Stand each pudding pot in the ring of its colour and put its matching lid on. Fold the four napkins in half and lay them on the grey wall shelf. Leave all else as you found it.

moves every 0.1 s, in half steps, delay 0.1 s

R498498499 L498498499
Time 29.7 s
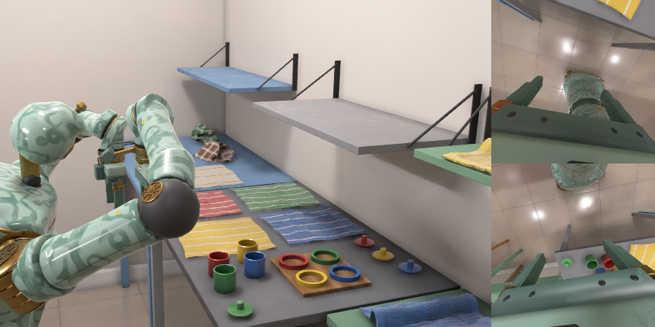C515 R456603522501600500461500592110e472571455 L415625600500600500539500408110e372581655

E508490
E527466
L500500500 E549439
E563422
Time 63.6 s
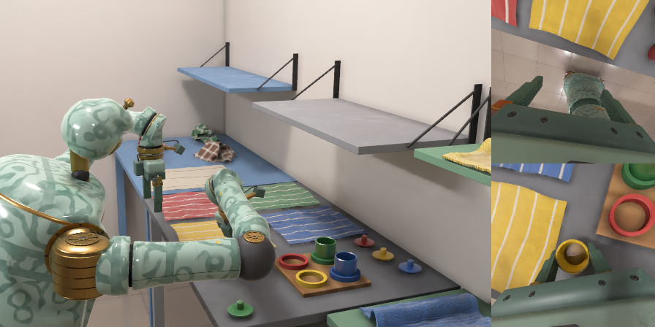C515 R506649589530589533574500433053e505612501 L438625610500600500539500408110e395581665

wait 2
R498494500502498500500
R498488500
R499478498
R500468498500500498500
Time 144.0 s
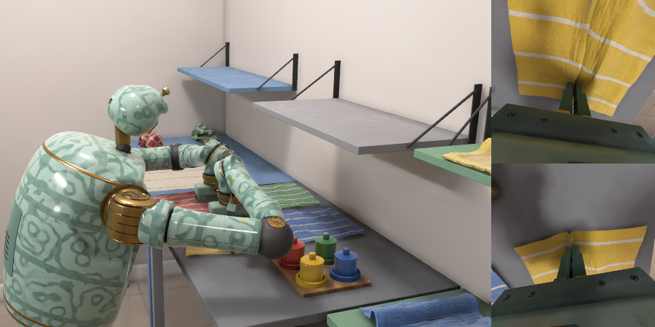C515 R492655607501600500404501471002e517619541 L478655651500600500404500471005e443617711

hold
L498504499
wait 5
L498506499
hold
L498504499
hold
hold
hold
hold
L498506499
hold
L498504499
hold
hold
hold
hold
L498506499
hold
L498504499
hold
hold
L498504499500502500500
R497502497499500504500 L498502499
R497500497 L498500499
R499496497 L498498499500500500495
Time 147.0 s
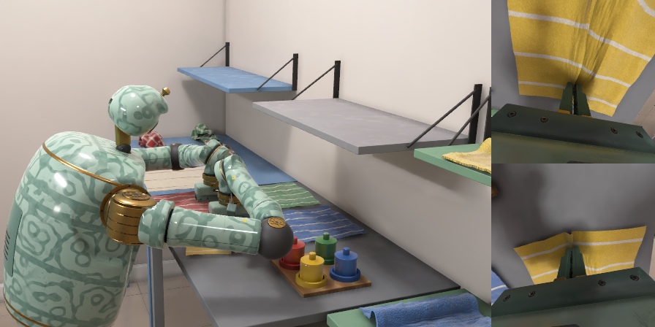C515 R492655607499600500404499471002e517619541 L478655651500600500404500471005e443617711

R499492497 L497492501
R498486499 L499486502
R498480499 L500480500
R499474497 L498474499
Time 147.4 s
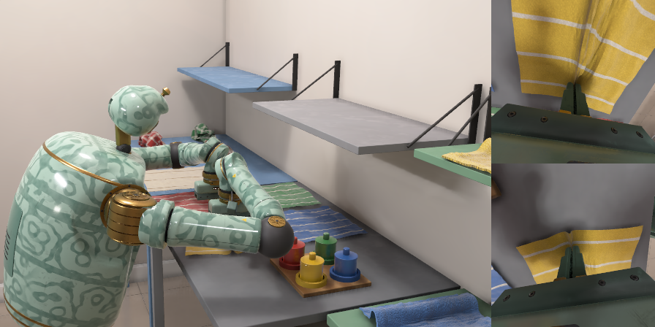C515 R492653606499600500404499471002e517619541 L478653651500600500404500471002e443616711

R499468497 L498468499
R498462499 L499462502
R498458499498498499500 L499458502
R499454497 L497454501
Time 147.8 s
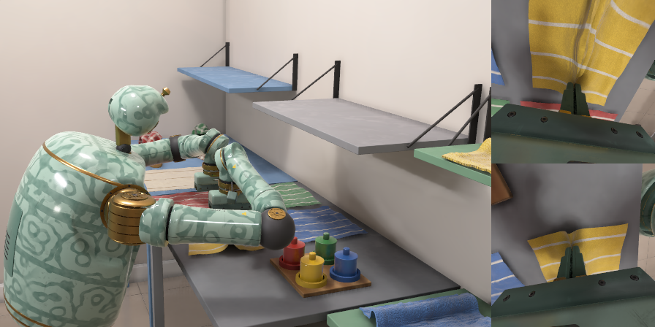C515 R492646606499600500404499471002e518614542 L478645651500600500404500471002e444610711

R501452498 L498452499
R501452498 L498452499e501464496
R498454499 L498452499e502466494
R498452499 L499452502
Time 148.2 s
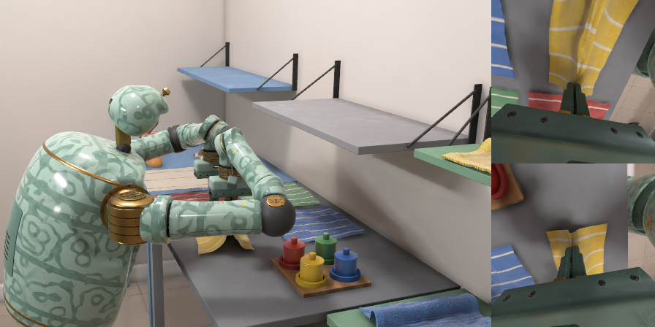C515 R492635606499600500404499471002e518607543 L478635651500600500404500471002e444601711

R499452497 L499452502
R501452498 L497452501
R500458500 L498458499e489450494
R500464500e495464496 L500464500
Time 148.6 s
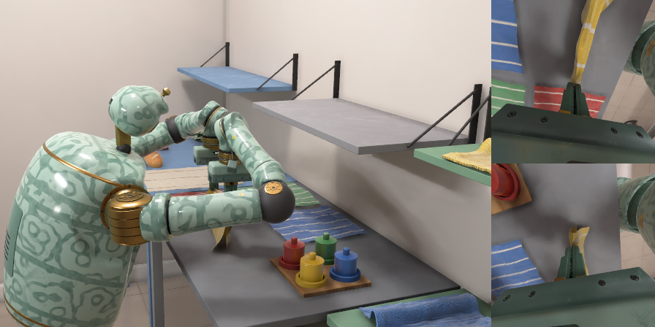C515 R492625606499600500404499471002e517599544 L478625651500600499404500471002e443593710

R499474497e495470496 L499474502
R501484498e497482497 L499484502
hold
hold
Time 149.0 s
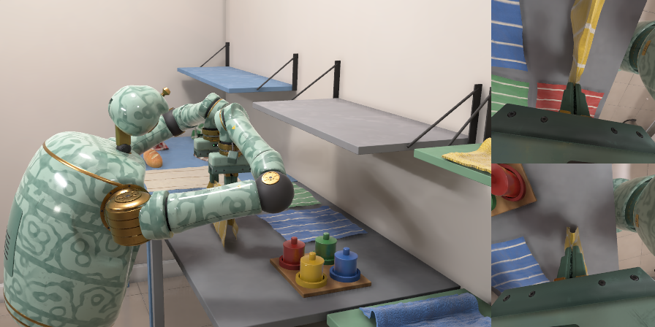C515 R492620607499600500404499471002e516593544 L478620651500600499404500471002e441587709

L498500499
hold
hold
hold
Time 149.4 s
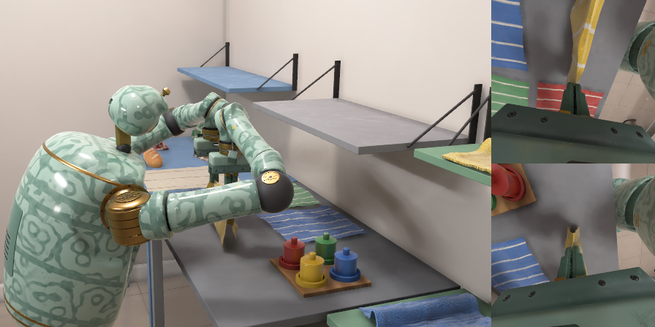C515 R492620606499600500404499471002e516593544 L478620651500600499404500471002e441586709

R498500499
hold
hold
hold
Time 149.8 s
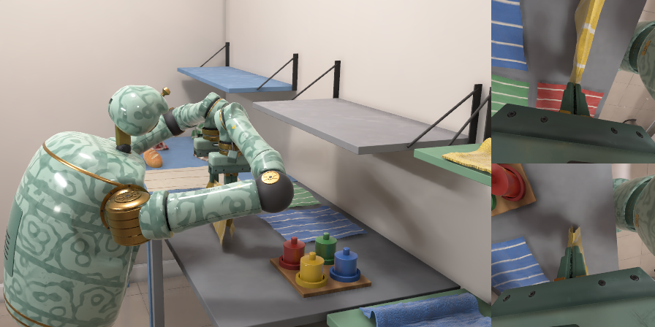C515 R492620607499600500404499471002e516593544 L478620651500600500404500471002e441586709

hold
hold
hold
hold
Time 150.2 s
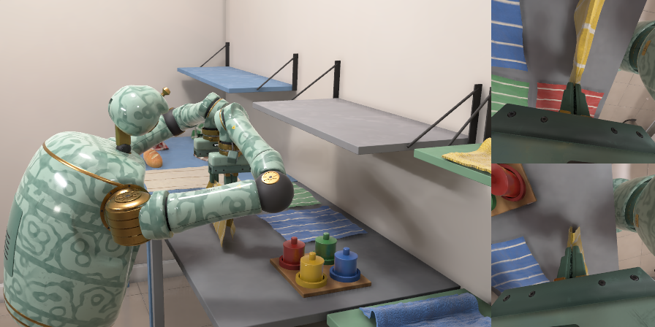C515 R492620607499600500404499471002e516593544 L478620651500600500404500471002e441586709

hold
hold
hold
hold
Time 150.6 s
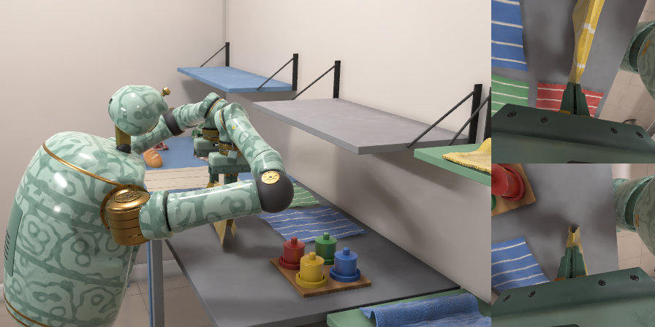C515 R492621607499600500404499471002e516593544 L478620651500600500404500471002e441586709

hold
hold
R503496499501500496500 L501496503503500499500
R508492503503500492500 L505492504504500495500
R515488506503498486500 L511486504505498491500
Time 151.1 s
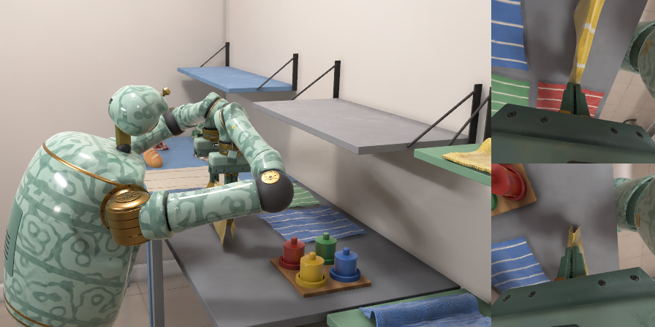C515 R493620607501600500404501471002e516593544 L478620651501600500404501471002e441586709

R522482510504498482500 L519482507506498485500
R527476512507496481500 L524478509507498481500
R531474515508496479500 L526476510508496479500
R529476515508496479500 L526476510506496479500
